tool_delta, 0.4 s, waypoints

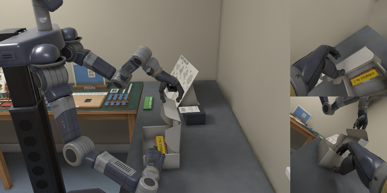R 2 682 867, 15 69 71, 12 -72 68, 47, tips 15 16 124, 24 78 125, 7 78 125, -10 41 66, -21 39 59. L 93 469 1027, 3 100 1, -100 3 -2, 46, tips 15 -16 124, 23 -77 125, 6 -77 125, -10 -40 66, -22 -39 60. Base. Camera 749, -2 40 92, 100 5 0

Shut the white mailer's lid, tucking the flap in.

R501495505502501501485t500500500i500499500m499483496r500500500l501500500 L500481536480500500499t500501500m500500500r500500500l500500500 B500500500
